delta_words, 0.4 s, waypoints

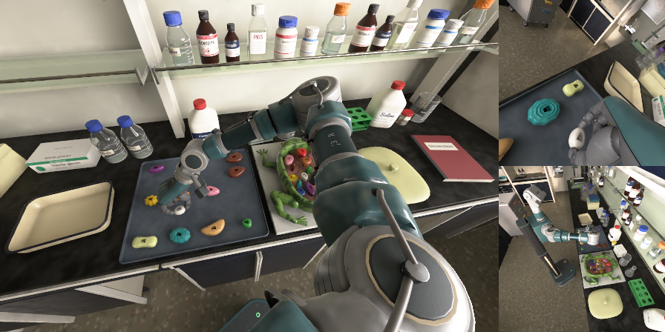R -230 560 293, -1 100 1, -91 0 -42, 19, tips 15 24 125, 15 70 125, 6 44 65, -10 42 59, -22 40 53. Base. Head -38 49. Camera 606, 0 76 65, 100 0 0

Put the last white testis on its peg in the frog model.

R right 51 up 46 away 16 cw 11 close 15t500507499i501494499m500500501r500500500l501500500 B500500500 E501500
